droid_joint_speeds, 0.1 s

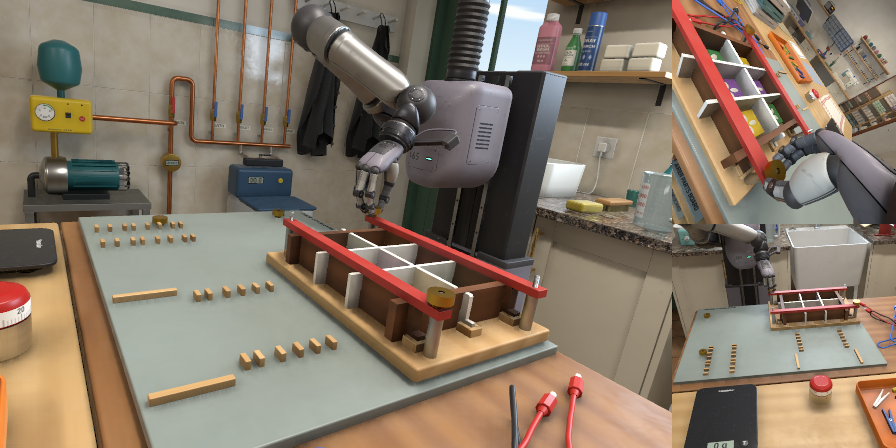R joints 121 10 73 133 71 74 -65, 321 106 101, -1 -1 -100, 97 22 -1, 19, tips 13 24 104, 20 55 105, 5 56 105, -8 34 53. Torso joints 755. Base. Camera 808 693 261, -56 -79 -25, -83 54 12

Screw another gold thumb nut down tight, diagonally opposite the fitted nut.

[-0.05, -0.60, 0.09, -0.73, 1.01, 0.81, 1.38, 0.96, 0.005, 0.023, -0.010, 0.000, 0.000, 0.000, 0.000, 0.000, 0.000, 0.000, 0.000, -0.014, 0.000, 0.000, 0.000, 0.00]
